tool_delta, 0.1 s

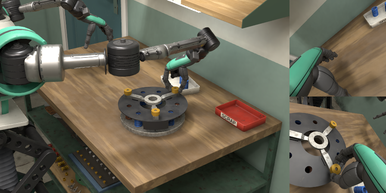R 109 703 1328, 0 100 -1, -93 0 36, 18, tips 15 29 124, 23 63 125, 5 61 125, -10 43 56, -22 41 51. L -191 647 1624, 1 100 0, -84 0 -55, 96, tips 15 12 123, 21 -106 124, 4 -106 125, -13 -107 122, -28 -104 102. Base. Camera 796, 0 48 87, 100 0 0

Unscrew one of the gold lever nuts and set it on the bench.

R501500498500501507499t500499500i500501500m500500500r500500500l501500500 L500500500 B500500500
